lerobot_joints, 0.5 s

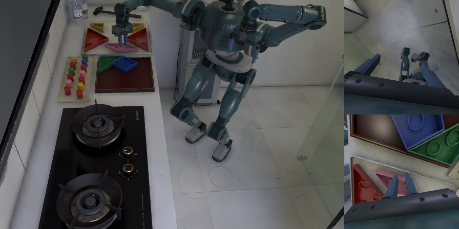R joints 75 89 -66 109 -87 98 125, 360 -455 75, 0 0 -100, 97 -25 0, 20. L joints -9 134 41 110 -40 96 -138, 329 256 294, 0 0 -100, 0 -100 0, 110. Torso joints 264. Base. Camera 1493 732 1021, -60 -43 -67, -62 78 6
{"right_j1.pos": 74.6, "right_j2.pos": 89.4, "right_j3.pos": -66.2, "right_j4.pos": 109.4, "right_j5.pos": -87.4, "right_j6.pos": 97.6, "right_j7.pos": 124.5, "right_grip.pos": 18, "left_j1.pos": -8.9, "left_j2.pos": 133.5, "left_j3.pos": 40.6, "left_j4.pos": 109.5, "left_j5.pos": -40.3, "left_j6.pos": 95.9, "left_j7.pos": -138.0, "left_grip.pos": 100, "t1.pos": 263.5, "forward.pos": 0.0, "left.pos": 0.0, "turn_left.pos": 0.0}

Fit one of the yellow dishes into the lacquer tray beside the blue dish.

{"right_j1.pos": 76.8, "right_j2.pos": 111.6, "right_j3.pos": -72.5, "right_j4.pos": 113.3, "right_j5.pos": -83.4, "right_j6.pos": 92.9, "right_j7.pos": 120.1, "right_grip.pos": 18, "left_j1.pos": -8.8, "left_j2.pos": 133.5, "left_j3.pos": 40.6, "left_j4.pos": 109.5, "left_j5.pos": -40.3, "left_j6.pos": 95.9, "left_j7.pos": -138.0, "left_grip.pos": 100, "t1.pos": 263.1, "forward.pos": -0.3, "left.pos": 0.0, "turn_left.pos": 0.0}
